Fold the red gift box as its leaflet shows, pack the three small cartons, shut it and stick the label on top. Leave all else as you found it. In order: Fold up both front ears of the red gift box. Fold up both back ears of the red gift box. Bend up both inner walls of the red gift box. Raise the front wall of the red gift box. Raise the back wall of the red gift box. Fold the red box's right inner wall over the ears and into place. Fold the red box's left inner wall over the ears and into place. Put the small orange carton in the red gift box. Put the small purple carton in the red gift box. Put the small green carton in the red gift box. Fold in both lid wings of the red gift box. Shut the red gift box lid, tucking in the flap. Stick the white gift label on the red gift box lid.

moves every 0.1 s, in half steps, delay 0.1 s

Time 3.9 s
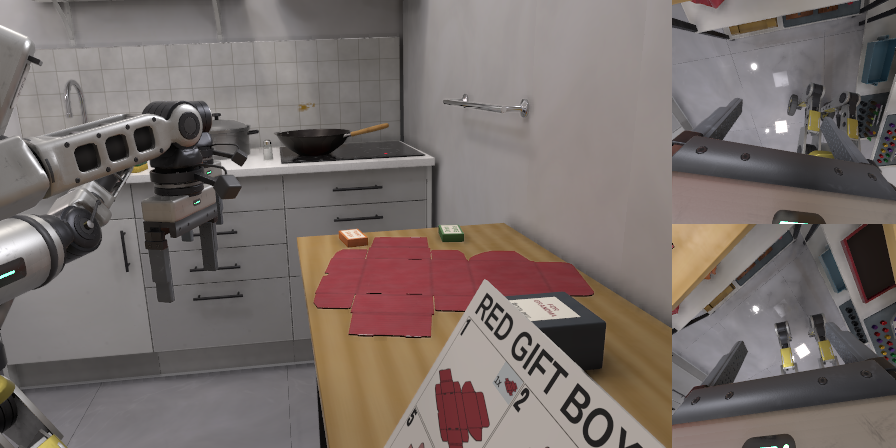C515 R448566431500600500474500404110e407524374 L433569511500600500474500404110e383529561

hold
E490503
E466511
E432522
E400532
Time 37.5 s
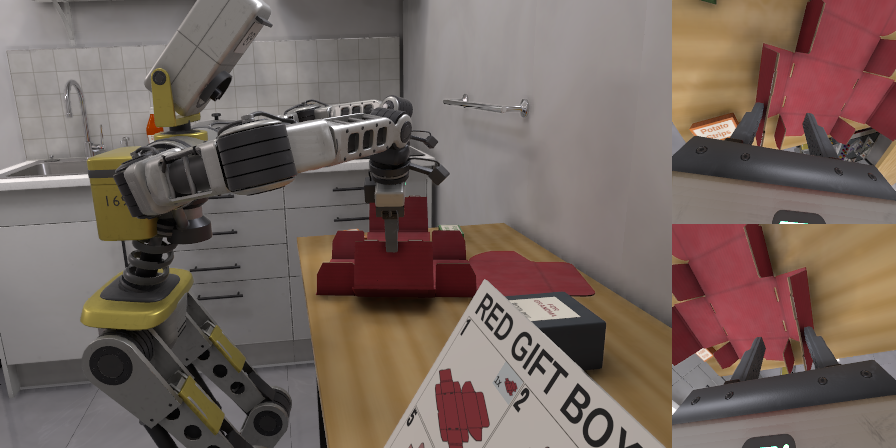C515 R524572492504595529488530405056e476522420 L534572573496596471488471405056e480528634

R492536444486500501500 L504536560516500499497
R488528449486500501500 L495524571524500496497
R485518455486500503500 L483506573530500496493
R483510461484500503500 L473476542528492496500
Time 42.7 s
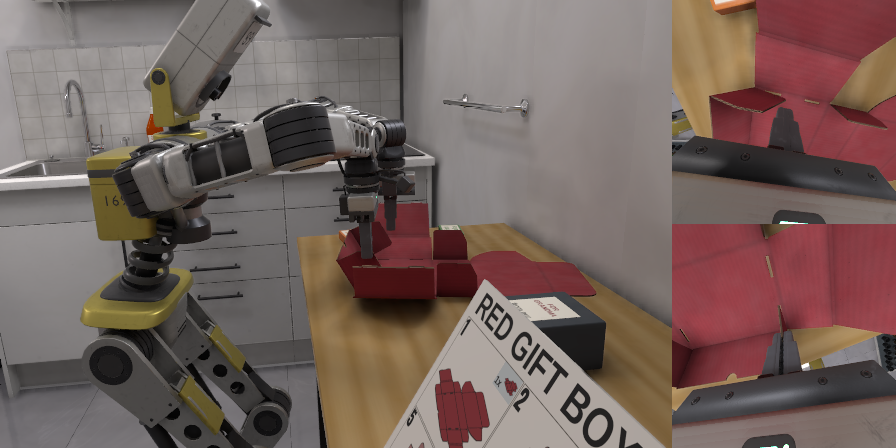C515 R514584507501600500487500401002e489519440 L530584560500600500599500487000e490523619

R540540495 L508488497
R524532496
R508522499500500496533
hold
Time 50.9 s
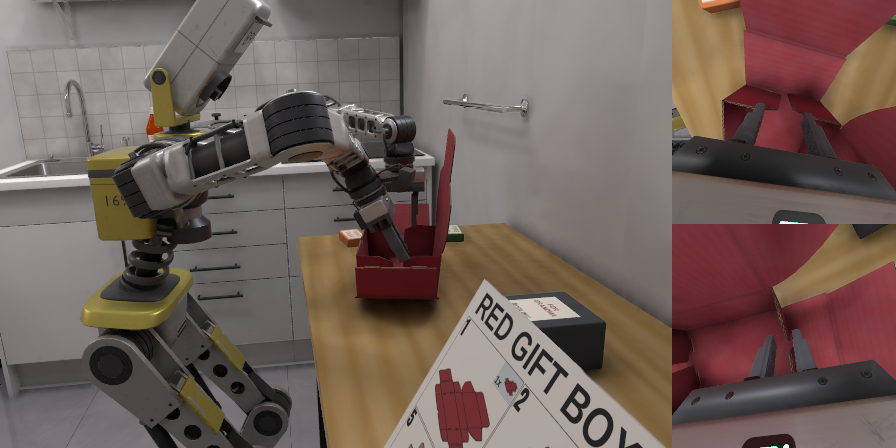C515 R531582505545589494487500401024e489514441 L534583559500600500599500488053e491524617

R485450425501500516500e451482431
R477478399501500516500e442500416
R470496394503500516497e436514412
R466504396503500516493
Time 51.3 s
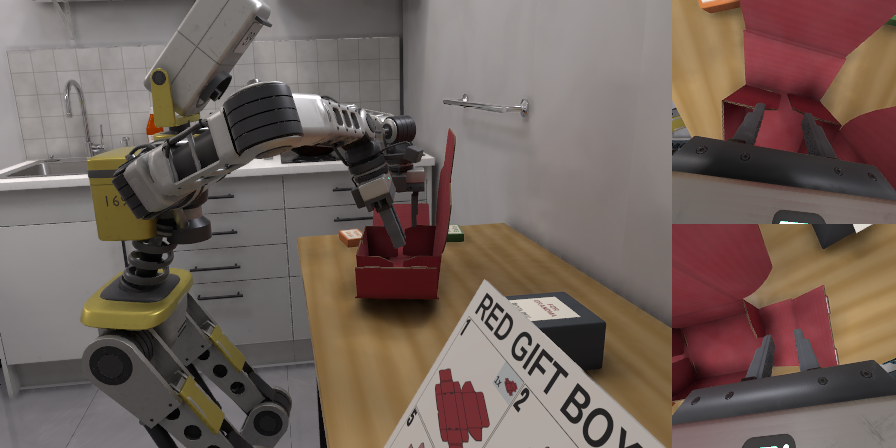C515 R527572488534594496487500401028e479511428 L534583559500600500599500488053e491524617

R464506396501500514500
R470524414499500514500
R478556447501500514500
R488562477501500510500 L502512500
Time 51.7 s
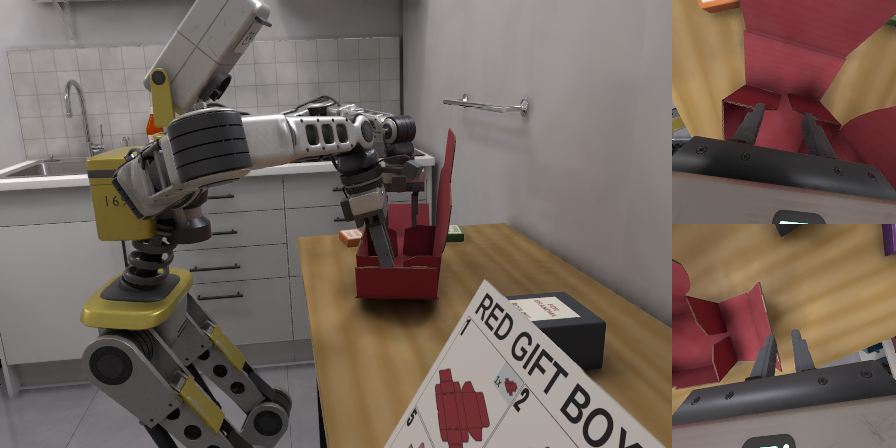C515 R519576468524597497487500401022e465517412 L534583559500600500599500488053e491524617

R497534492
R502508498498502502497
R502500500498502500497
R502500502500500500500
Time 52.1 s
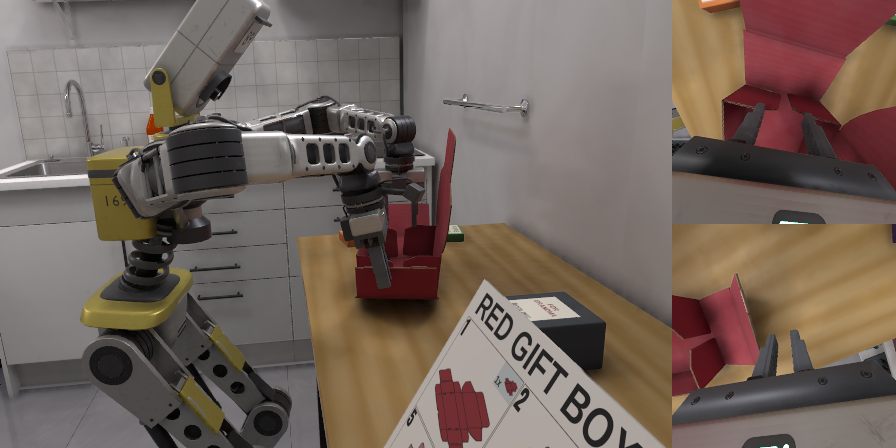C515 R518582466521598497487500401019e464520410 L534583559500600500599500488053e491524617

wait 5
R502502500
hold
R504502500
hold
hold
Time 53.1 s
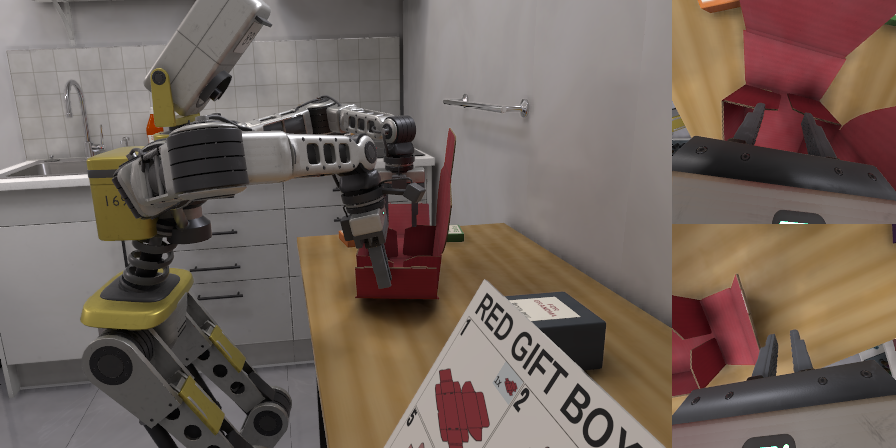C515 R519582466521598497487500401019e464520411 L534583559500600500599500488052e491524617

R504492522
R507480544500500500509e528476528
R511466563e539466541
R511460571500500502515e544466549
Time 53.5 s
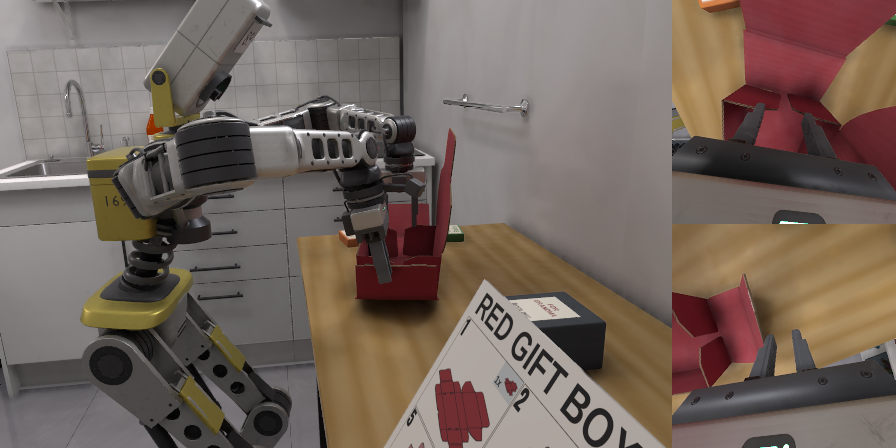C515 R519580471521598497487500401028e467518413 L534583559500600500599500488052e491524617

R511468573e544470553
R511480571500500500515
R511492569
R511502569500500500512
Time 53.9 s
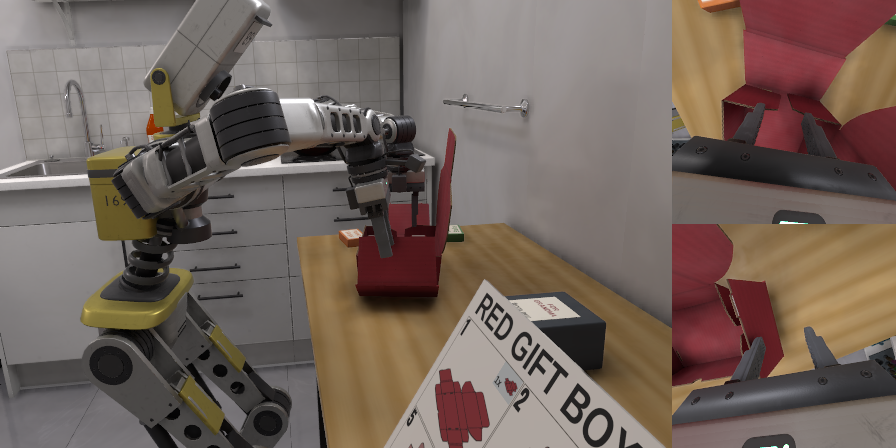C515 R521574484521598497487500401055e476512424 L534583559500600500599499488053e491524617

R511512567
R511520567
R511530563
R508536558500500500505e530506552
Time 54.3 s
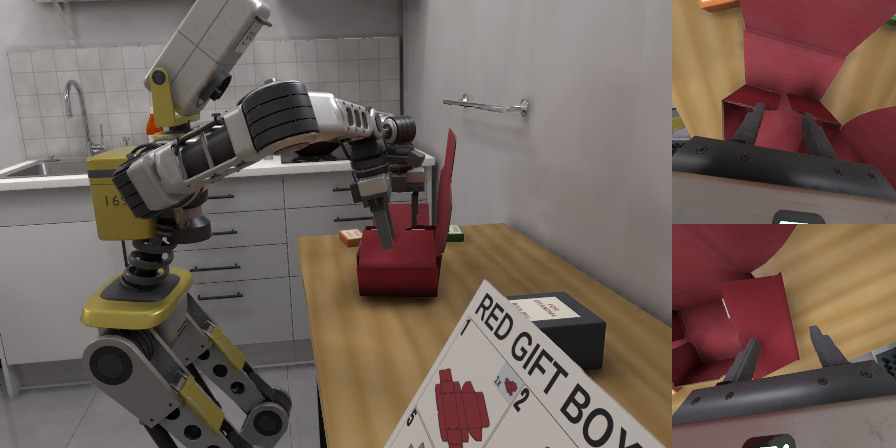C515 R523575501521598497487499401069e485511436 L534583559501600500599499488053e491524617

R507538542e521508539
R504536524500500500497
R503534510
R502530504500498500483
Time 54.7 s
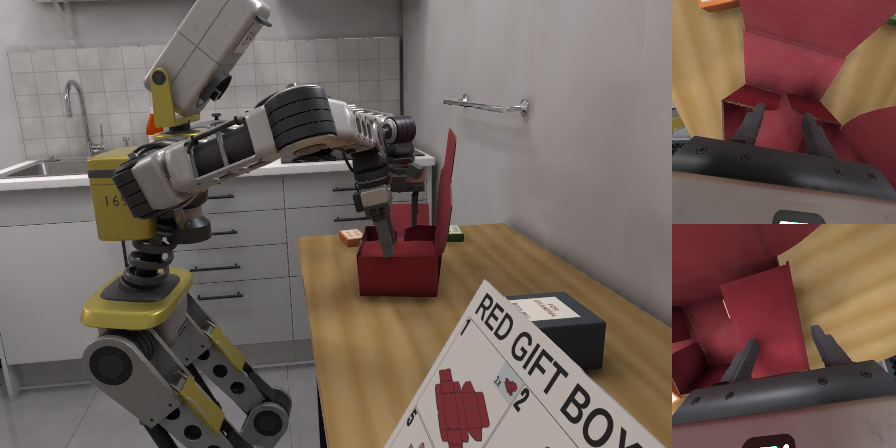C515 R524582510521598497487500401072e490513445 L534583559500600499599499488052e491524617

R502532502
R502540502500500502488
R500558500
R500576498500500500495
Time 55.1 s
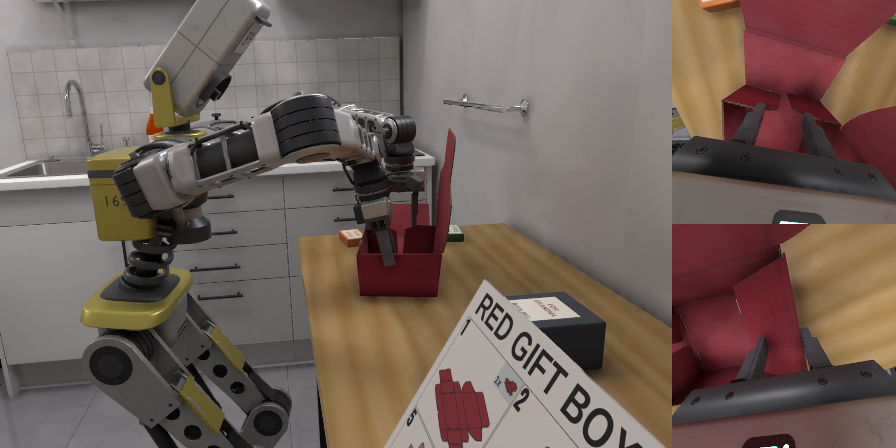C515 R525588511521598497487500401044e491516446 L534583559500600500599500488052e491524617

R500568496
R500548498
R502524498
R502510498500500502485
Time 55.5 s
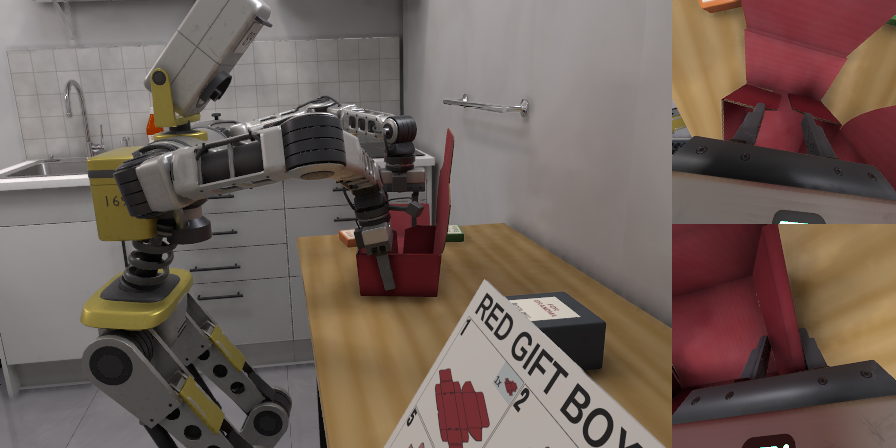C515 R524600510521598497487500401040e493522447 L534583559500600500599500488052e491524617

R501500492
R499498488500500500490
R499498484500500500490
R499500484498500500490
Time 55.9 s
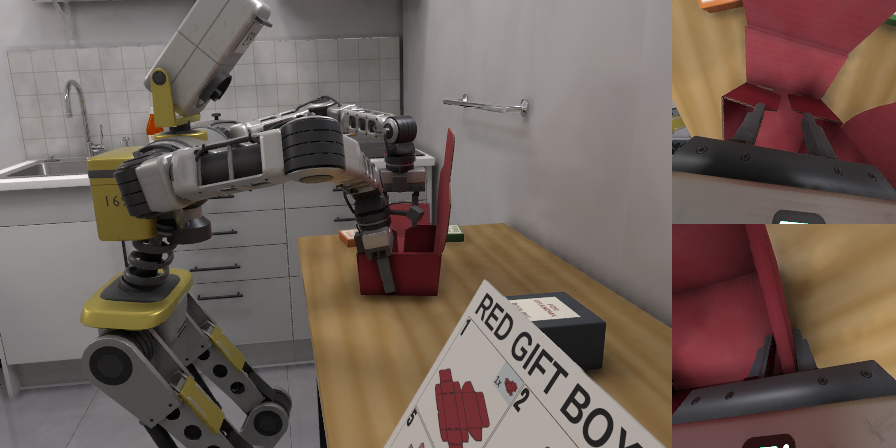C515 R524601509521598498487501401023e493523445 L535583559500600500599500488052e491524617

R501500488496500500490
hold
hold
R502500498498500500494
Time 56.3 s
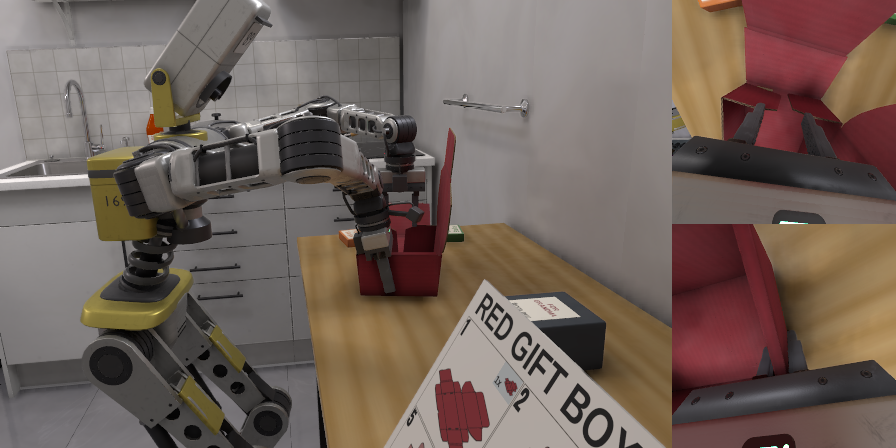C515 R524601507521598498487500401011e492523444 L535583559500600499599500488052e491524617

R502500498500500500495
R502500498500500500495
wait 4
R502506500498500500505
R504514502494500500500
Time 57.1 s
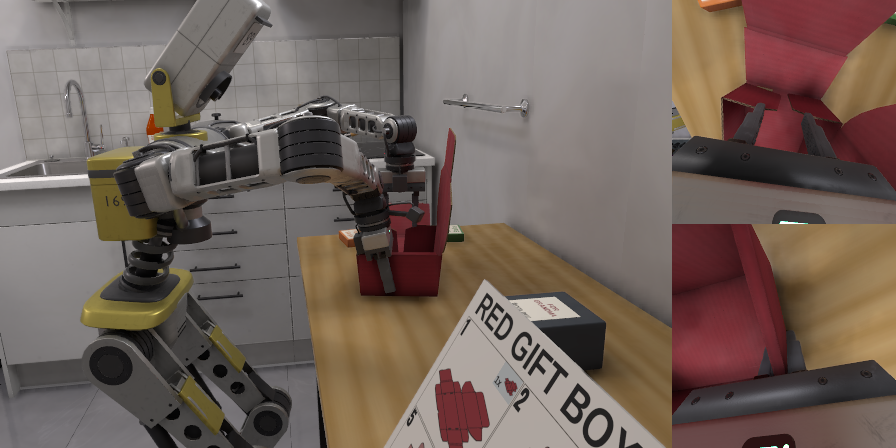C515 R524601507521598497487500401009e492523444 L535583559500600499599500488052e491524617

R506522502492500501500
R504532502490502501500e512506529
R502540500488502503505
R502544500
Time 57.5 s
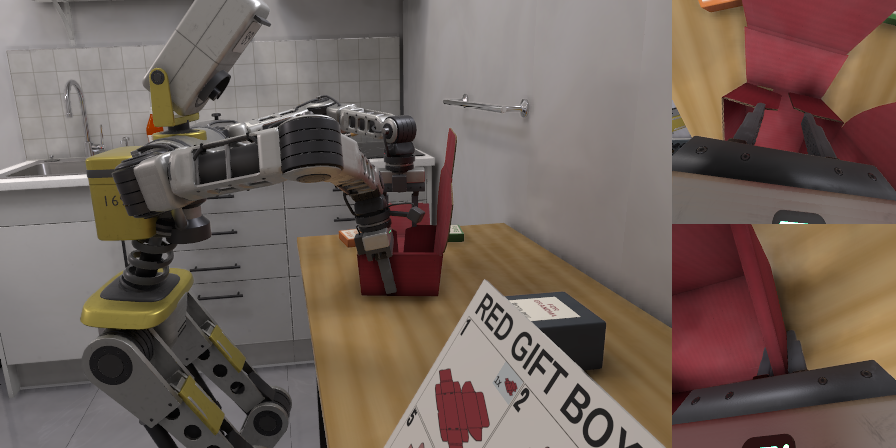C515 R525602507522598496488498401010e492522445 L534583559500600500599500488052e491524617

R500544500488504503505
R500542500488504503510 L502510502502504502500
R500540500488504503505 L502498502502516500500
R502538502 L502484502504530498500
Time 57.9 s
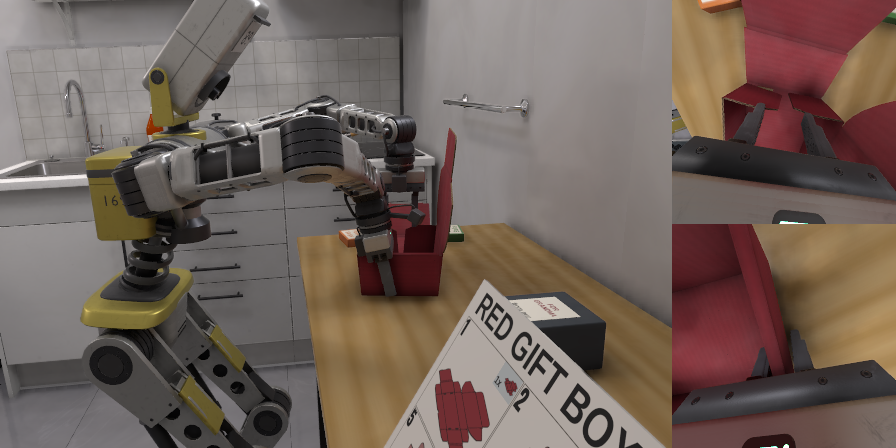C515 R524603507520598494488497401020e493523446 L534583559500600500599500486052e492524617

L506470502504538496500
R502534500494502498500 L506466504504540496496
R502522500502502496500 L507474518502538496500e489484513
R504510500508500495500 L508482531502538496496e483484521
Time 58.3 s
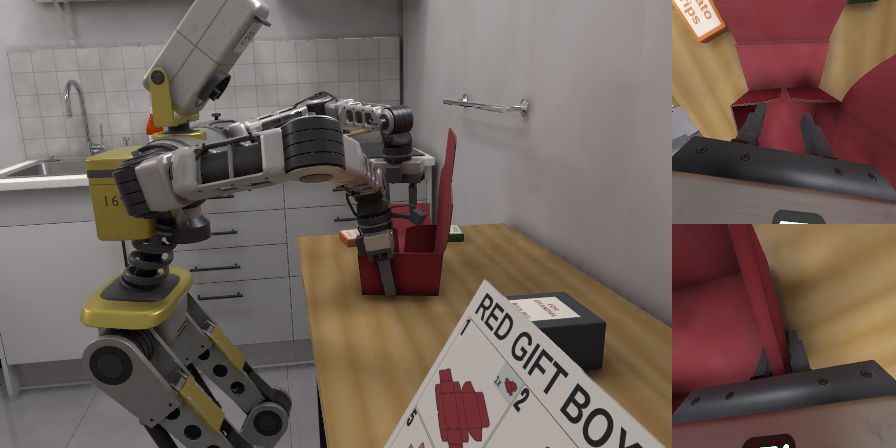C515 R524603507519598494488496401015e493523447 L534577560504600502591498459049e491521617

R502508498 L509486541504538496500e482494527
R504508496500500496500 L509488543504538496496
L509490547504538496500
L508492550504538496496
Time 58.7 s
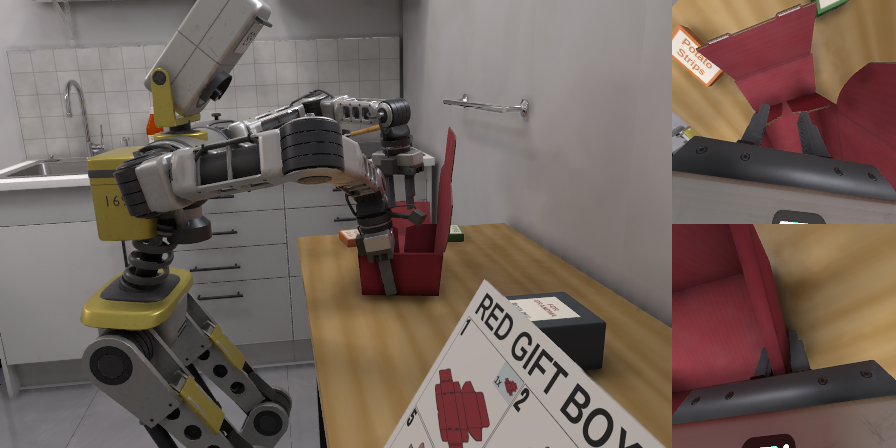C515 R525602507520598498488500401015e492523445 L536574569508600503576496435041e487520623

L504496550504538496500
L502500552504538496496
L502502554504538496500
L500502554504538496496
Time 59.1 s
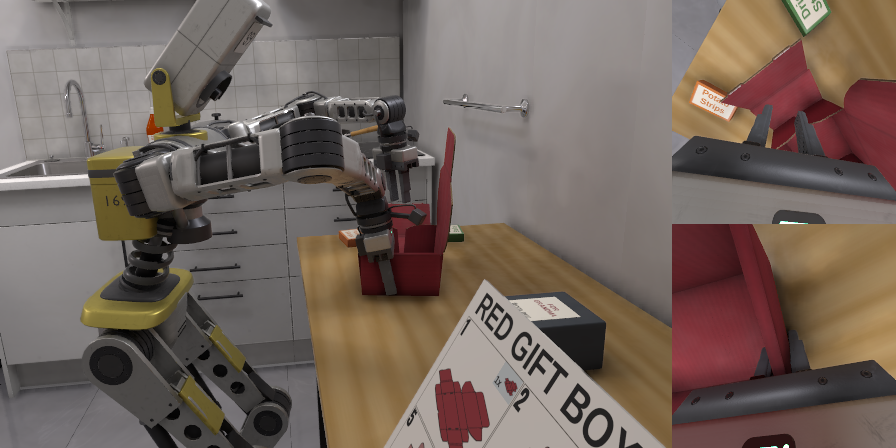C515 R525602507520598497488500401015e492523445 L537573580512599503555496416033e482521630

L500502554504538496500
L500502554504538496496
L500504554506538496500
L500504554506538496495
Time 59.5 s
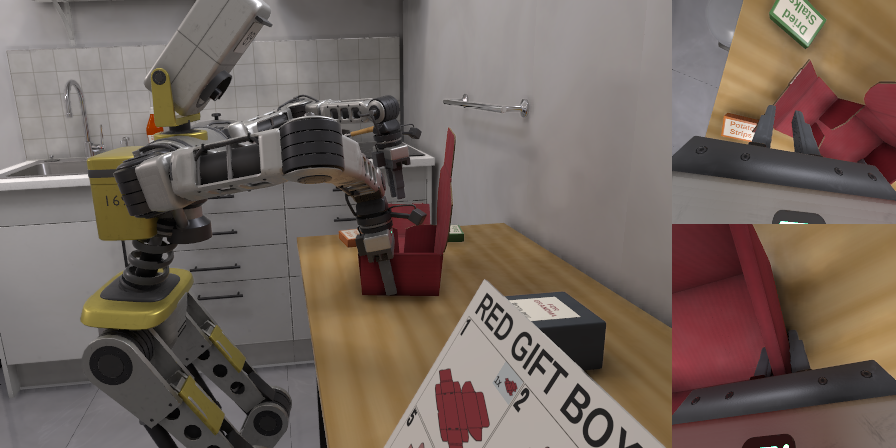C515 R525602507520598497488500401015e492523445 L537573592516599501529496404025e475524638

L500506550504538496500
L499514544504538496500e468508524
L500538522504538496500e477512518
L500556500504534496500e491516509
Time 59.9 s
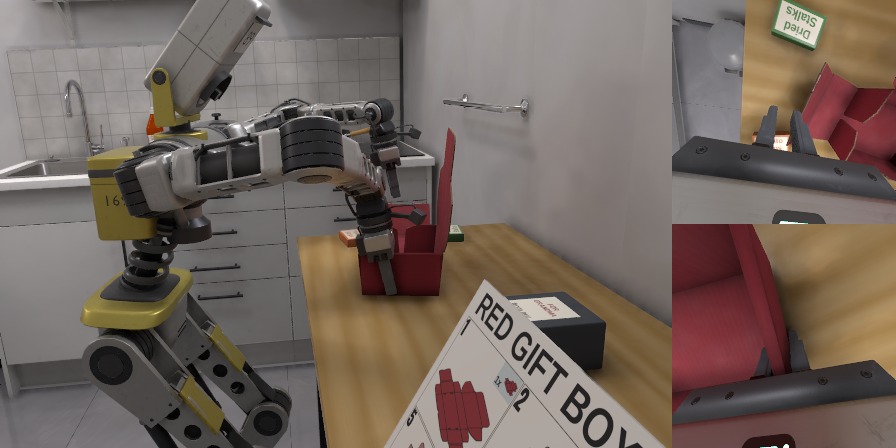C515 R525602507520598497488500401015e492523445 L536576602520598499501499400020e468526644

L499544492502522498500
L502516496
hold
hold
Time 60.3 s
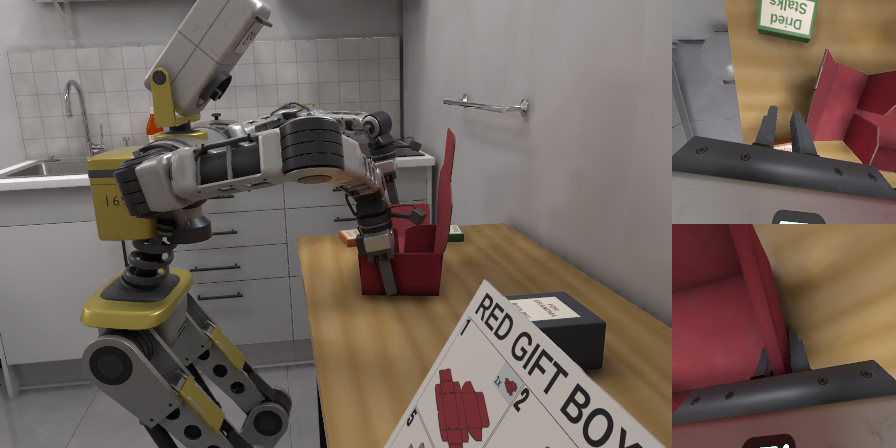C515 R525602507520598497488500401015e492523445 L536583601521598497487500401020e466529645

L499492482500498500500
L495480462500498500508
L494464438
L492456422500500500515
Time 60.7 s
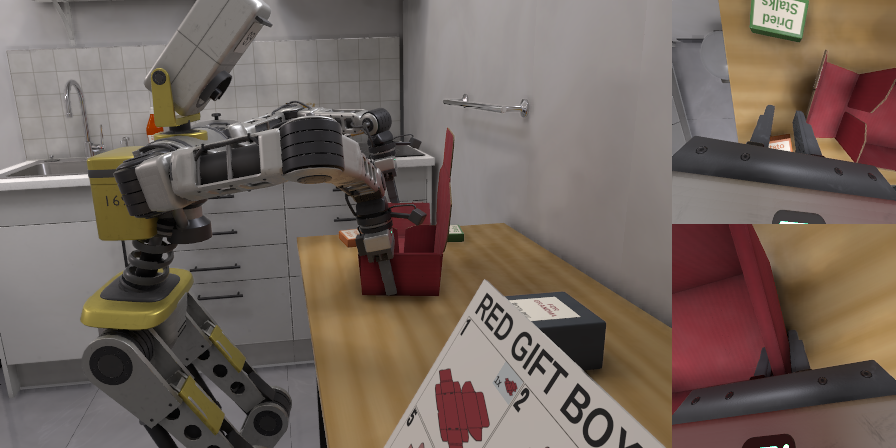C515 R525602507520598497488500401015e492523445 L536581598521598498488500401028e468528644

L492462420
L493478426500500500515
L493492430
L493502430500500500512
